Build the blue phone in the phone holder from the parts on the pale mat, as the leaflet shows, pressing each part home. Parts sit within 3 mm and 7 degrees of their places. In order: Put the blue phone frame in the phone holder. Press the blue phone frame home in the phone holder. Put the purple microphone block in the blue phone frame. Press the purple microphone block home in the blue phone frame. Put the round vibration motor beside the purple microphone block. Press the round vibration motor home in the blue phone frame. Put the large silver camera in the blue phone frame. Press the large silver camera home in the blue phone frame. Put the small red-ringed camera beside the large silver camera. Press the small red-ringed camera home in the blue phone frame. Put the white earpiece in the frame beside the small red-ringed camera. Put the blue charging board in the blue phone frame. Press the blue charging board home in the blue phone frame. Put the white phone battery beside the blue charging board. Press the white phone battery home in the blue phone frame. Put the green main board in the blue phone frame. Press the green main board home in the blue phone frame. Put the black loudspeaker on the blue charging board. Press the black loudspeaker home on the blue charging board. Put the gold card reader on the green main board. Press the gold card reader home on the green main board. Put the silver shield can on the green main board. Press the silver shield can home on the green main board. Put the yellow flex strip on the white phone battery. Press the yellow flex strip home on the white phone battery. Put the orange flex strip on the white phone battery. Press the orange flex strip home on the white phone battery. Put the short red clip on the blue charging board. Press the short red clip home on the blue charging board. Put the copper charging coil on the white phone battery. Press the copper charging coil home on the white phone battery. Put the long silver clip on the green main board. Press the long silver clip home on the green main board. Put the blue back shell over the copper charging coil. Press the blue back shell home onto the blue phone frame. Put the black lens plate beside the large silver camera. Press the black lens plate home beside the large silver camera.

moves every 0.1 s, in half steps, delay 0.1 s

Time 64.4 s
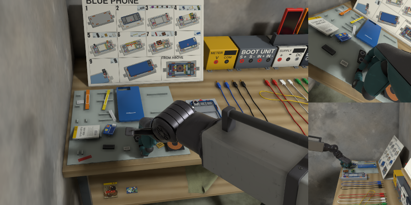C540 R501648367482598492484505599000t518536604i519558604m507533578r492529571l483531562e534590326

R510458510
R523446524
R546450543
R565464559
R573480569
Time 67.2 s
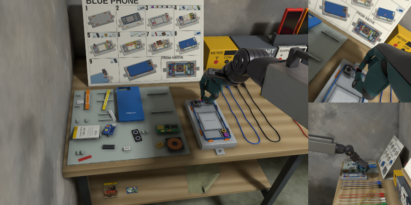C540 R548639411481598492484505599000t518536605i519557604m507533576r492529569l483531561e573583365

R500514500501506506500
R500514500501506506500
R500512500
R500510500
R498508500
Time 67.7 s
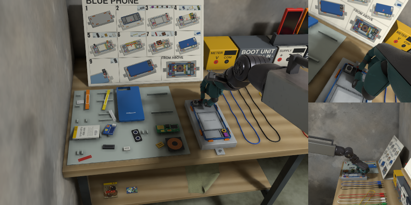C540 R549642411477597493487504599000t518536605i519557604m507533576r492529569l483531561e574587365

R498506500
hold
Ri500498499
Rt500501499i500499499r500500499
Rt500499500i500501500r500500501
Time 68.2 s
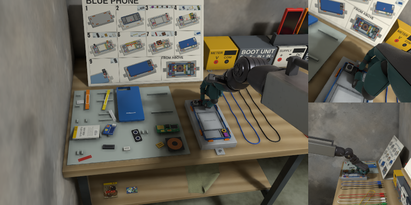C540 R549643411477597493487504599000t518536604i519558604m507533576r492529569l483531561e574588365

Rr499500500
Rt500498500r500500499
Rt500497500i499504501m500501503r500501503l500500502
Rt500499500m500502507r500500504l500501506
Rm500502507r500500505
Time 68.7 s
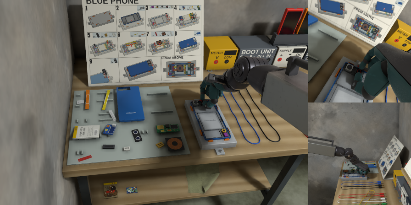C540 R549643411477597493487504599000t518534604i519560604m507533577r492530571l483531562e574588365

Rm499502507r500501503l500501504
Rm499501503r500501503
Rm500501503l500501502
Rm500501502r499501502l500501502
Rl500501503
R498498500
R498494500
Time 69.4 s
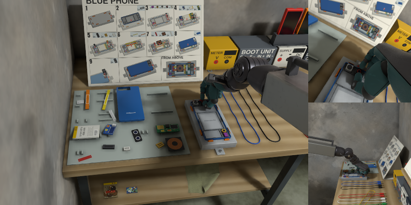C540 R549643411477597493487504599000t518534604i518562605m506536586r491531578l482532569e574587365

R498488500498500498500
R499490496494498489500
R498494489491498477500
R499498487488498471500
R501500488488498471500
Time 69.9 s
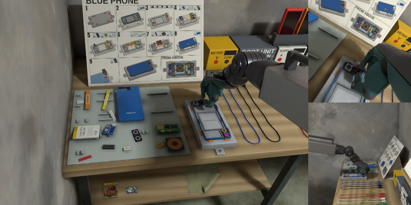C540 R549641410487599488487510599000t518534604i518562605m506536586r491532578l482532570e570583366

R501504494492498482500
R498508498
R498510500
R498514500
R498514498
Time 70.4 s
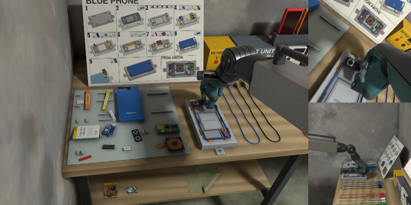C540 R550642409498599484488516598000t518534604i519561603m506536586r491532578l482532570e567583368

R498514498
Ri499502503
Ri499503504
Ri499504505
hold
Ri498505506
hold
R499510496i498506506
R499502496i498507506
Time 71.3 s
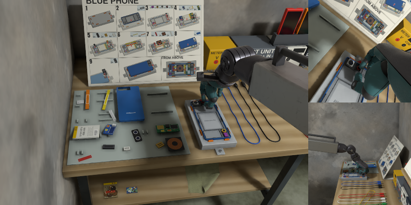C540 R550643409498599484488515598000t518534604i519559602m506536586r491532578l482532570e567583368

R497492495i498507506
R485478486500500500500
R468466477502500500500
R449470462505498503500i500499499
R432484448505498505500i501496497
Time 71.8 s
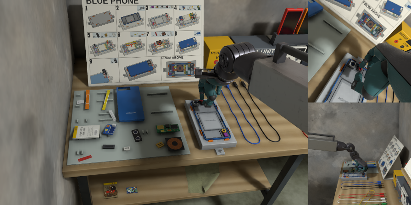C540 R546637406497599485487514598002t518534604i517566608m506536587r491532578l482532570e562579362

R421494441507500508500i501496496
R417498441507500508500
R417500439507498508500
R417502439505498507500
R419502439505498507500
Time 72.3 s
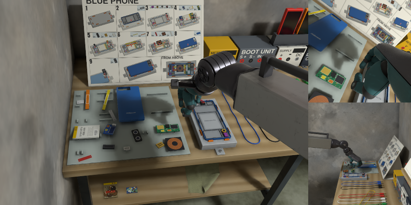C540 R525636390491599491486508599000t518534604i518562604m506536587r491532578l482532570e548579345

R417500439506498510500
R417500439506498510500
R419500441507500508500
R421500441505500507500
R424504444505498507500
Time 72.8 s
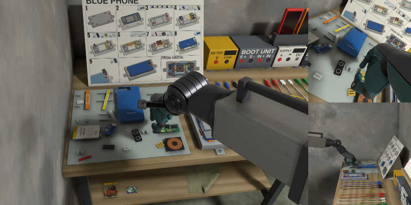C540 R504636374485599497485501599000t518534604i518562604m506536587r491532578l482532570e533581329

R440514456505498505500
R459524471503498505500
R479526485
R491522496
R498514500
